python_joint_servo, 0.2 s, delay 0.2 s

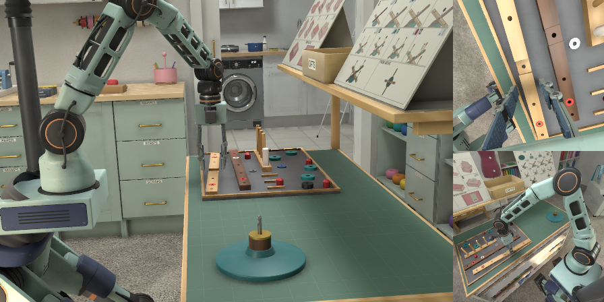R joints -7 28 35 108 -20 51 147, 405 267 804, 0 -1 -100, 100 -7 0, 49. Torso joints 200. Base. Camera 336 -1324 1204, 7 97 -22, 100 -8 -4
arm.servo_j([-0.127, 0.485, 0.616, 1.877, -0.354, 0.896, 2.559])
arm.gripper.move(0.049)
torso.move(0.200)
base.move(0.000, 0.000, 0.000)

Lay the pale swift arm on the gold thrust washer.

arm.servo_j([-0.147, 0.497, 0.610, 1.869, -0.357, 0.885, 2.580])
